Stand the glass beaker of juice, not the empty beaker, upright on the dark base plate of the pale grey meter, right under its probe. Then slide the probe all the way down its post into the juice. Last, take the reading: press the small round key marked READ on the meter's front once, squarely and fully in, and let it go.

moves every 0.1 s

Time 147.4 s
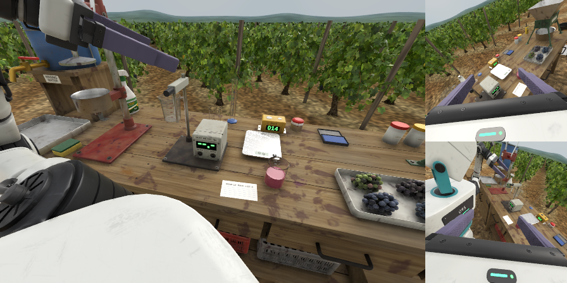C534 R564508247436544564567492573128e603541162 L474514350569543558557518420128e400555317

hold
L501500501
L506502505498499500500
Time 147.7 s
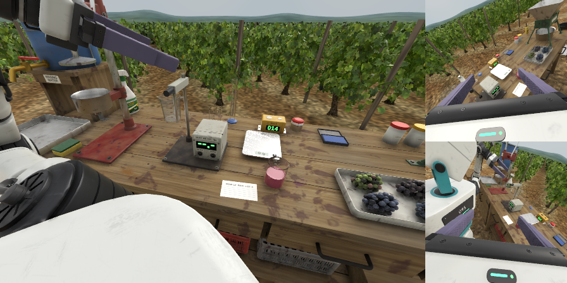C534 R564508247436544564567492573128e603541162 L474514350569543558557518420128e400555317

L515505513495498500500e504492508
L525509521493496500500e508490515
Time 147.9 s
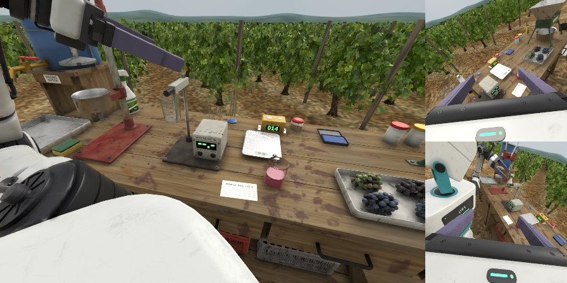C534 R564508247436544564567491573128e603541162 L476515352569544558557516420128e401553319

L534515527491494501500e512486520
L543522530490493502500e515483523
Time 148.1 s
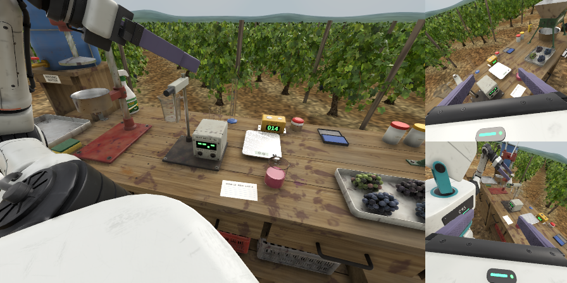C534 R563508247436544564568492573128e603541162 L484518359566549557561510421128e404550323

L551530532490493503500e518484525
L557540531490492503500e524483527
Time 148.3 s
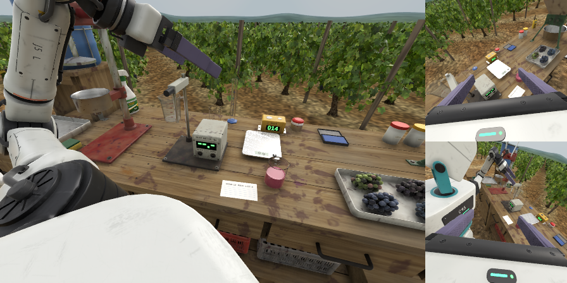C534 R563508247436544564568491573128e603541162 L495524366561556556565505424128e408546329

L561550526491491504500e528484527
L563559518493492504500e532487529
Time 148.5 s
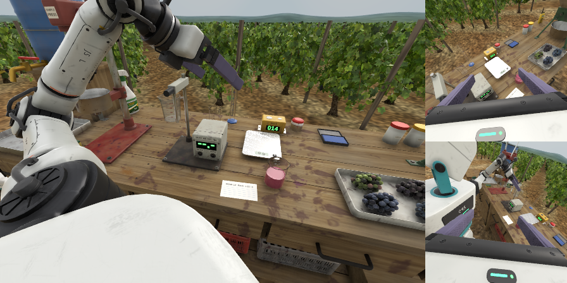C534 R564508247436544564568491573128e603541162 L509535372556562556570501428128e414542335

L562566510494494504500e535491528
L557572501495497504500
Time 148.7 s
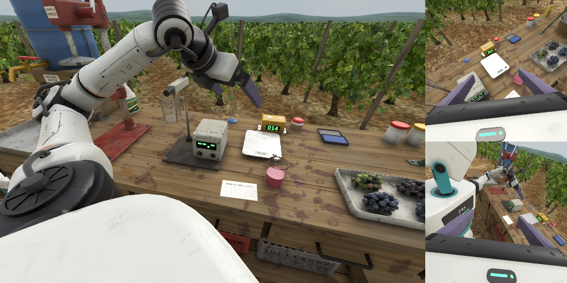C534 R564508247436544564568492573128e603541162 L522549374551566555573501432128e422540341

L551574491497499504500
L544572483497500503500
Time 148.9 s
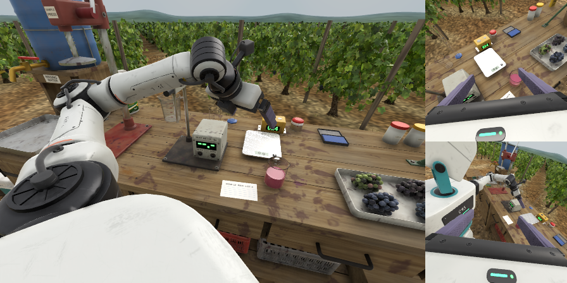C534 R563508247436544564568492573128e603541162 L534566373548570554574501433128e430540346

L536567477497502502500
L527560474497503502500
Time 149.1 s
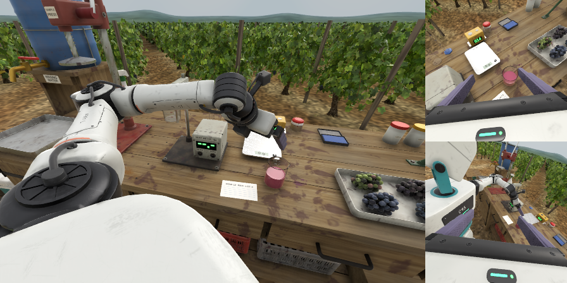C534 R564508247436544564568492573128e603541162 L540577369547571552574501432128e438542349

L519549475497503501500
L513537479498503501500
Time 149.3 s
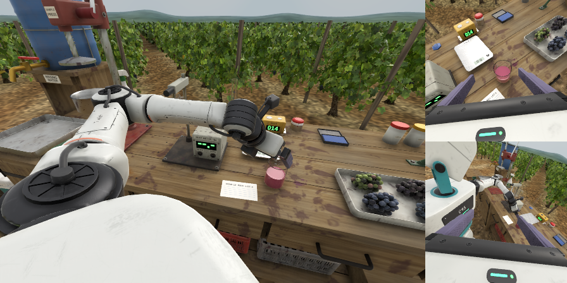C534 R564508247436544564568492573128e603541162 L546590364547573550572501431128e443544351

L508524486499503501500e511496504
L503512493e505491502
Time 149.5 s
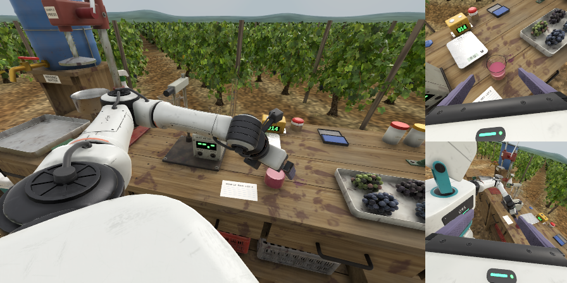C534 R563509247436544564567492573128e603541162 L548598359547574548570501429128e446545352

L501502498e499495501
hold
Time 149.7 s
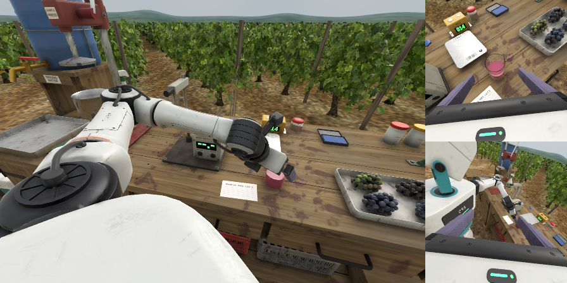C534 R564508247436543564568492573128e603541162 L549599359548574547570500429128e446543352

hold
hold
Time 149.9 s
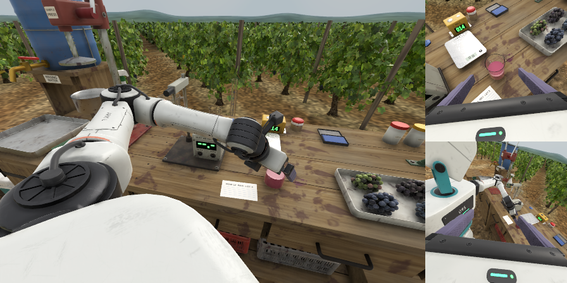C534 R564508247436543564567492573128e603541162 L549599359548574547570500429128e446543352

L504507504
L508515509
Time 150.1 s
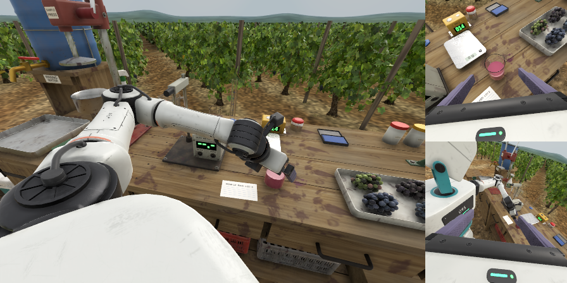C534 R564508247436543564567491573128e603541162 L550601360548574547570500429128e447544352

L513523514
L516527516
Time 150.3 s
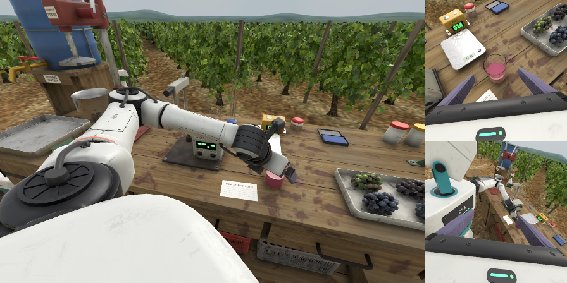C534 R563508247436544564567492573128e603541162 L552605362547574547570500429128e449545353

L516527516
L515525516
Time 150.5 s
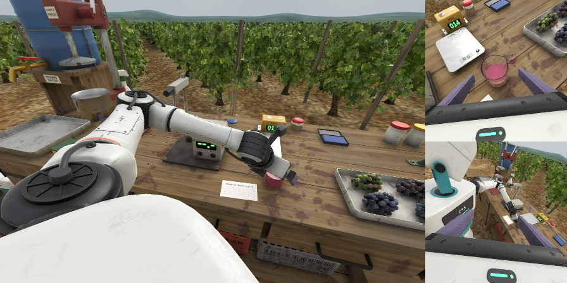C534 R563508247436544564567492573128e603541162 L556612367547574547570501429128e452547353

L514523515
L513520512500500499460
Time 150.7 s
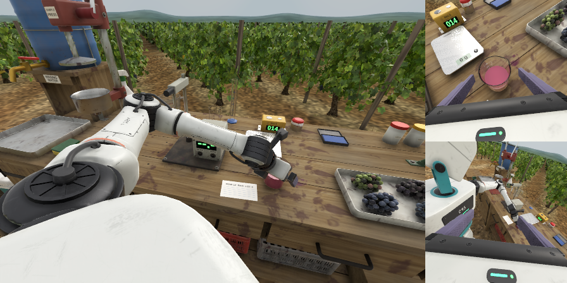C534 R563508247436544564568492573128e603541162 L560617370547574547570500429128e456548354

L509513508500500499460
L504506504500500500460
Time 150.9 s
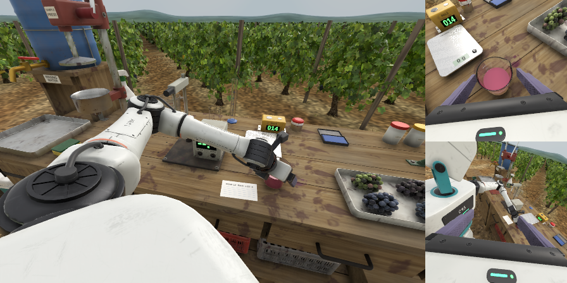C534 R564508247436544564568492573128e603541162 L561620371548574547570500429107e458550354

L502502501500500500460
L500500500500500500460
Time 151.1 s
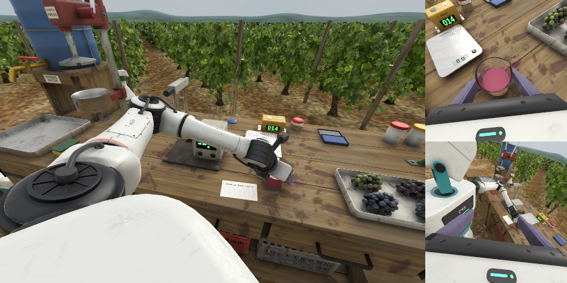C534 R564508247436544564567492573128e603541162 L562620372548574547570500429088e458550354

L500500500500500500460
L500500501500500500460
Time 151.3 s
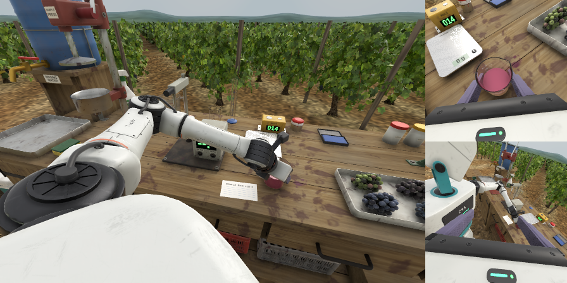C534 R564508247436544564567492573128e603541162 L561620372548574547570500429071e458550354

L500500500500500500460
L500500500500500500490
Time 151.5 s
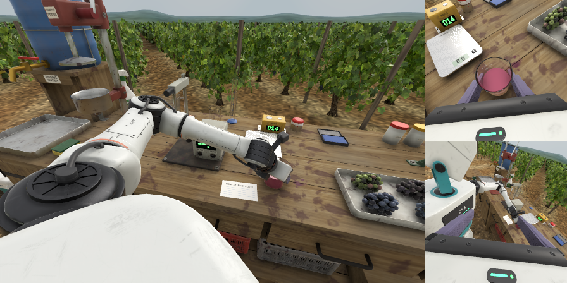C534 R564508247436543564567492573128e603541162 L561620372548574547570500429070e458550354

L500500500500500500490
L500500500500500500490
hold
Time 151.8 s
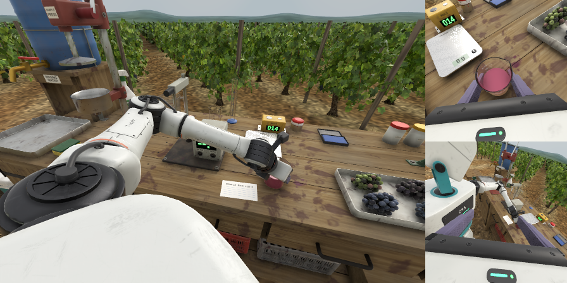C534 R564508247436543564567492573128e603541162 L561620372548574547570500429070e458550354

L499498500
L496491500500499500500
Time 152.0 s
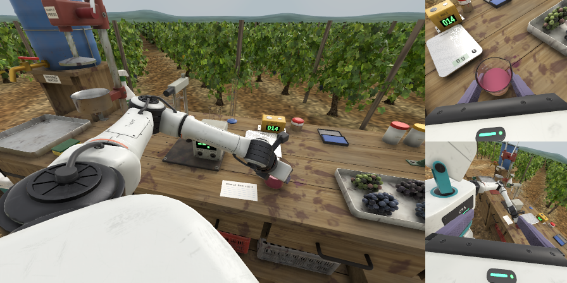C534 R564508247436543564567492573128e603541162 L561620371548574547570500429070e458550354

L493482501500497500500e495492500
L486476501500496500500e489490499
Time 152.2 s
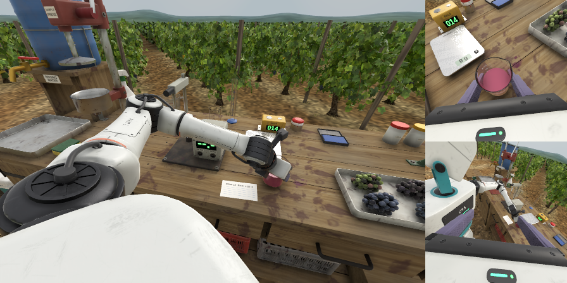C534 R563508247436544564567492573128e603541162 L560616372547574548572500430070e457549354

L477475501500494500500e482491498
L465482501500493500500e472491496
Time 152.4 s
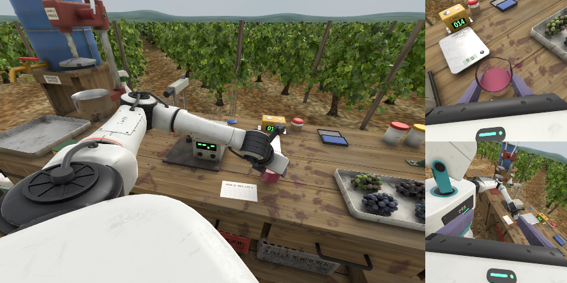C534 R564509247436543564567492573128e603542161 L555611372545574550574500433070e452547353

L455491501500493500500
L449496501500493500500
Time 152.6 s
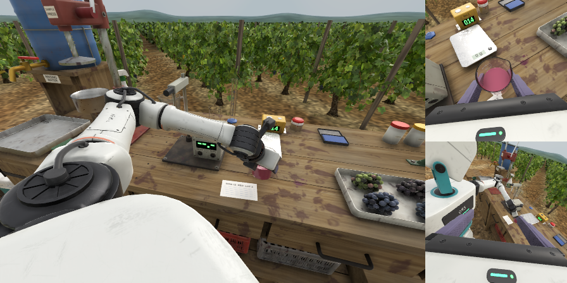C534 R564508247436543564567492573128e603541162 L545608372542574552578500437070e444544351

L447499501500492500500
L447500503500492500500
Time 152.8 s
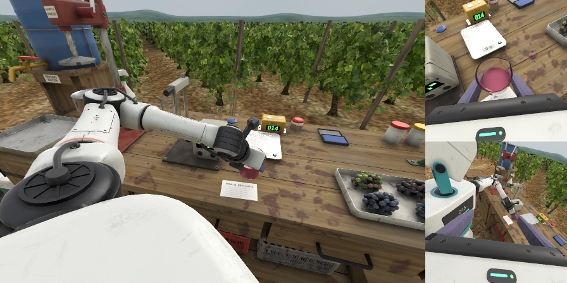C534 R564508247436543564567492573128e603541162 L536608372540574554580500441070e434544348

L447500504500493500500
L447500506500493501500
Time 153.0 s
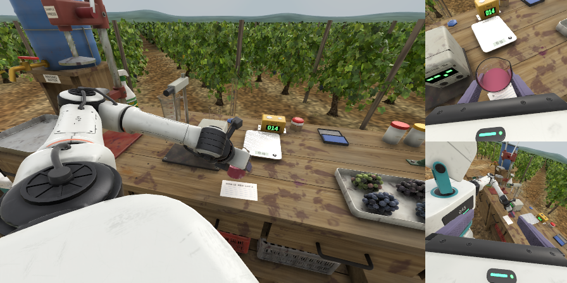C534 R564508247436543564567492573128e603541162 L522608373536574557584499446070e424542343

L447500509500492501500
L448501511500492500500
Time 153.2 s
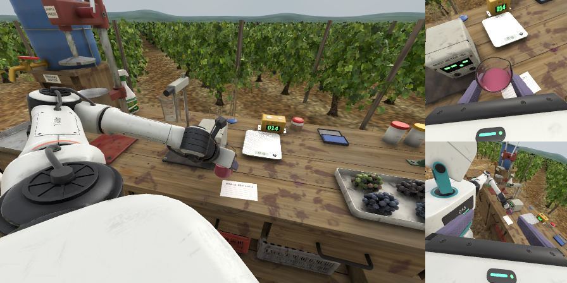C534 R563508247436543564567492573128e603541162 L510608375533574559587500452070e415540336

L449501513500492500500
L449501514500492501500
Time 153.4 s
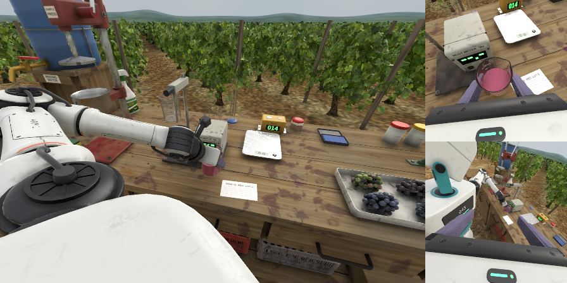C534 R564508247436543564567492573128e603541162 L499609378529574561590500457070e408537328

L449502516500492501500e472492465
L449501517500492500500e476492465
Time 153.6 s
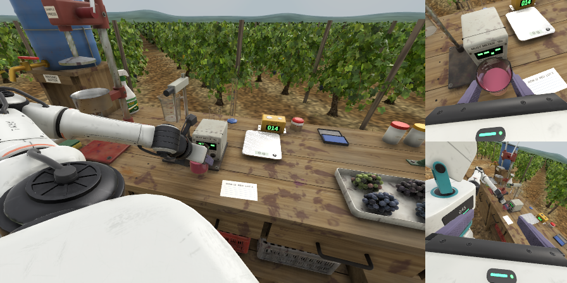C534 R563508247436543564567492573128e603541162 L487609382525574562593500462070e402536321

L450501516500493500500e481491467
L452501515500493501500
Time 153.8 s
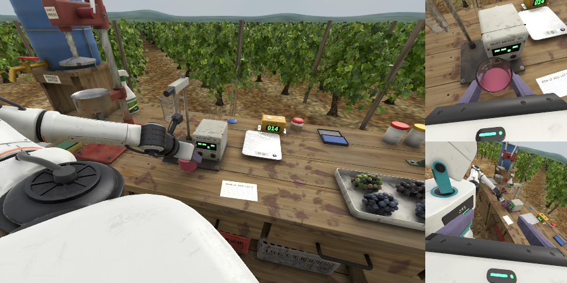C534 R564508247436543564567492573128e603541162 L476610385522574563594500467070e397534313

L457500514500493501500
L467500511500495500500
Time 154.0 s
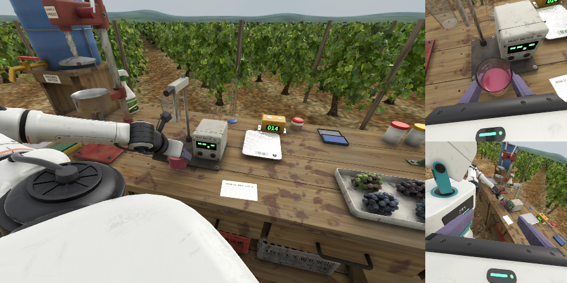C534 R564508247436543564567492573128e603541162 L467610388518574564596500472070e395532308

L476500508500497500500
L487499504500498500500
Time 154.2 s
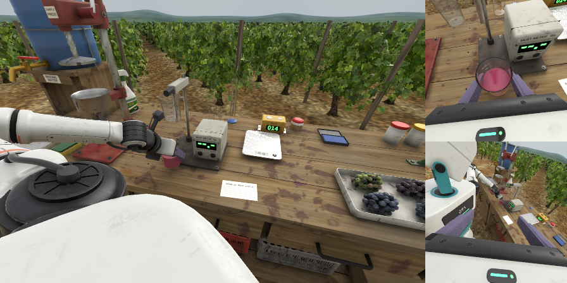C534 R564508247436544564567492573128e603541162 L461610390517574565597500474070e394530306

hold
hold
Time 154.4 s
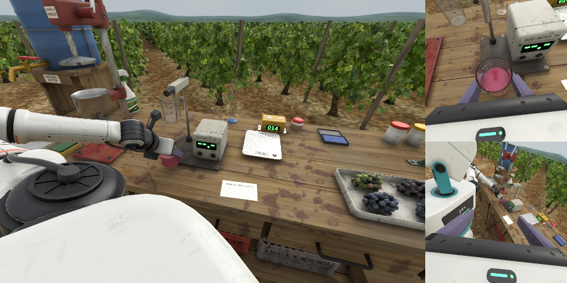C534 R564508247436544564567492573128e603541162 L460610391517574565597500475070e394530305

L503501508
L505502518
